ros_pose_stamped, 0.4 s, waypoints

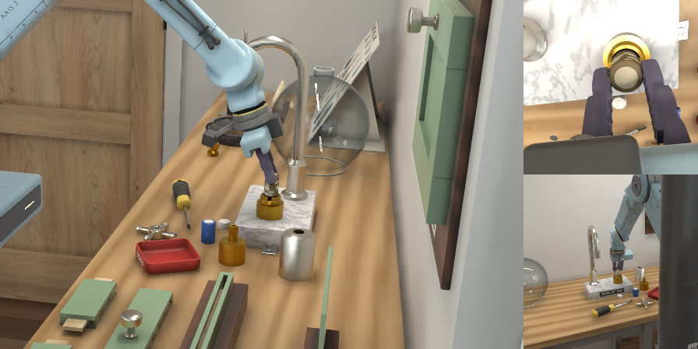R 670 31 960, 38 2 -93, 3 -100 -1, 23. Base. Camera 791 -1356 1415, -9 94 -32, 99 12 6
pose: {position: {x: 0.6704, y: 0.0305, z: 0.9597}, orientation: {x: -0.981, y: -0.012, z: -0.192, w: 0.006}}
gripper: {position: 0.0232}
base: {forward: 0.0000, left: 0.0000, turn_left: 0.000}

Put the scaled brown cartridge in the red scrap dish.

pose: {position: {x: 0.6692, y: 0.0302, z: 0.9737}, orientation: {x: -0.981, y: -0.013, z: -0.195, w: 0.004}}
gripper: {position: 0.0136}
base: {forward: -0.0001, left: 0.0000, turn_left: 0.000}
